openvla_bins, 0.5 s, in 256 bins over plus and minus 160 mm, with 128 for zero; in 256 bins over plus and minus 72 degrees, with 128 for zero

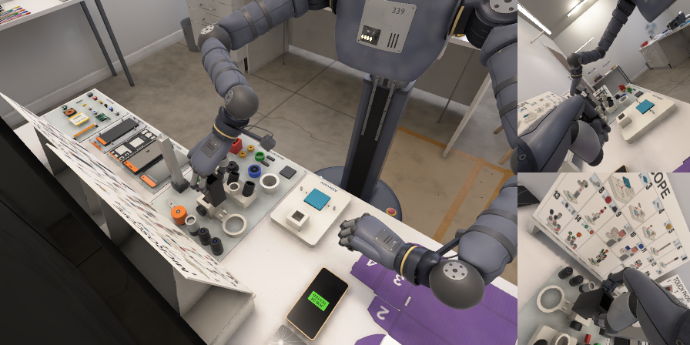R -118 24 771, -10 54 84, -70 56 -44, 35, tips 15 22 124, 23 71 125, 6 71 125, -10 42 56, -22 41 51. L 200 139 671, -28 29 91, 60 80 -7, 0, tips 21 -44 80, 18 -47 124, 6 -44 74, -10 -40 66, -22 -39 60. Base. Camera 754, -5 -66 -75

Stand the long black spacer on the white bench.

196 187 116 128 125 124 53 128 128 128 128 128 128 128 128 128 128 128 128 128 128 128 128 128 128 128 128 128 0 128 128 128 128 128 128 128 128 128 128 128 128 128 128 128 128 128 128
